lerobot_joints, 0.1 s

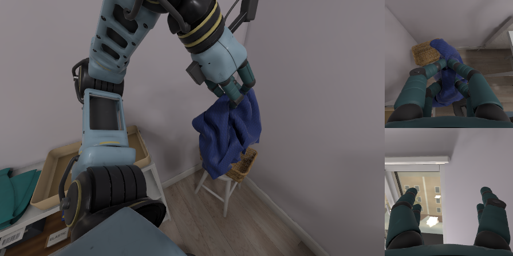R joints 46 56 -10 124 22 -78 -50, 572 -370 1137, 96 -26 -10, 26 97 0, 112, tips 18 -66 131, 19 66 132, -19 66 131, -19 -66 132. L joints 141 66 -77 126 -68 99 -36, 353 200 1140, 62 -13 -77, -21 -98 0, 0, tips 19 3 132, 19 -11 133, -19 -7 133, -19 9 132. Torso joints 542. Base. Head 49 38. Camera 110 65 1255, 52 59 -61, 75 -66 0
{"right_j1.pos": 45.7, "right_j2.pos": 55.7, "right_j3.pos": -10.1, "right_j4.pos": 123.7, "right_j5.pos": 21.8, "right_j6.pos": -77.8, "right_j7.pos": -49.8, "right_grip.pos": 100, "right_thumb_x.pos": 18.2, "right_thumb_y.pos": -66.0, "right_thumb_z.pos": 131.2, "right_index_x.pos": 18.6, "right_index_y.pos": 66.2, "right_index_z.pos": 131.6, "right_middle_x.pos": -18.6, "right_middle_y.pos": 65.8, "right_middle_z.pos": 131.5, "right_ring_x.pos": -18.6, "right_ring_y.pos": -66.0, "right_ring_z.pos": 131.6, "left_j1.pos": 141.1, "left_j2.pos": 66.0, "left_j3.pos": -77.1, "left_j4.pos": 125.7, "left_j5.pos": -67.9, "left_j6.pos": 99.4, "left_j7.pos": -35.5, "left_grip.pos": 0, "left_thumb_x.pos": 18.9, "left_thumb_y.pos": 3.5, "left_thumb_z.pos": 132.1, "left_index_x.pos": 18.6, "left_index_y.pos": -11.0, "left_index_z.pos": 132.7, "left_middle_x.pos": -18.6, "left_middle_y.pos": -7.1, "left_middle_z.pos": 132.7, "left_ring_x.pos": -18.6, "left_ring_y.pos": 8.6, "left_ring_z.pos": 132.0, "t1.pos": 541.7, "forward.pos": 0.0, "left.pos": 0.0, "turn_left.pos": 0.0, "pan.pos": 48.7, "tilt.pos": 37.8}

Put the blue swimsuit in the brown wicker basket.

{"right_j1.pos": 45.6, "right_j2.pos": 55.8, "right_j3.pos": -10.0, "right_j4.pos": 123.9, "right_j5.pos": 21.9, "right_j6.pos": -77.9, "right_j7.pos": -49.7, "right_grip.pos": 100, "right_thumb_x.pos": 18.2, "right_thumb_y.pos": -66.6, "right_thumb_z.pos": 131.0, "right_index_x.pos": 18.6, "right_index_y.pos": 66.3, "right_index_z.pos": 131.6, "right_middle_x.pos": -18.6, "right_middle_y.pos": 65.8, "right_middle_z.pos": 131.4, "right_ring_x.pos": -18.6, "right_ring_y.pos": -66.5, "right_ring_z.pos": 131.5, "left_j1.pos": 141.2, "left_j2.pos": 66.1, "left_j3.pos": -77.0, "left_j4.pos": 125.8, "left_j5.pos": -67.8, "left_j6.pos": 99.5, "left_j7.pos": -35.4, "left_grip.pos": 0, "left_thumb_x.pos": 18.7, "left_thumb_y.pos": -35.6, "left_thumb_z.pos": 96.8, "left_index_x.pos": 18.6, "left_index_y.pos": 40.6, "left_index_z.pos": 77.0, "left_middle_x.pos": -18.6, "left_middle_y.pos": 43.3, "left_middle_z.pos": 75.8, "left_ring_x.pos": -18.6, "left_ring_y.pos": -41.3, "left_ring_z.pos": 77.4, "t1.pos": 541.8, "forward.pos": 48.0, "left.pos": -1.3, "turn_left.pos": 1.3, "pan.pos": 48.7, "tilt.pos": 37.8}
